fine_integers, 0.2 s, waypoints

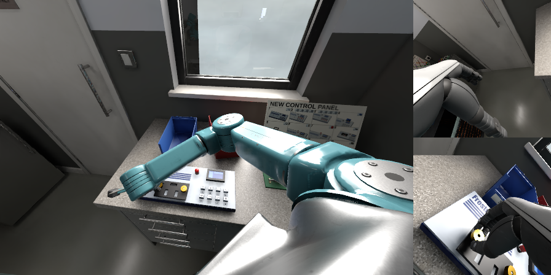R 452 -76 57, 1 1 -100, 81 -58 0, 17, tips 14 31 124, 24 63 125, 6 62 125. L 419 320 352, 0 0 -100, -100 0 0, 96, tips 15 12 123, 21 -106 124, 4 -106 125. Base. Head -37 41. Camera 104 -51 566, 60 -45 -66, -60 -80 0
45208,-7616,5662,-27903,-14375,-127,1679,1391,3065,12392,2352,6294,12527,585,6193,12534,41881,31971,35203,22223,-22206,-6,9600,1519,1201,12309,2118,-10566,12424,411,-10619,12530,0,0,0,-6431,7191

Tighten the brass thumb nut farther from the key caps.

45339,-7607,5664,-28768,-12663,-6,286,1391,3165,12392,2352,6194,12527,585,6093,12534,41925,32017,35176,22218,-22202,-5,9600,1519,1201,12309,2118,-10566,12424,411,-10619,12530,-3,2,1,-6426,7190
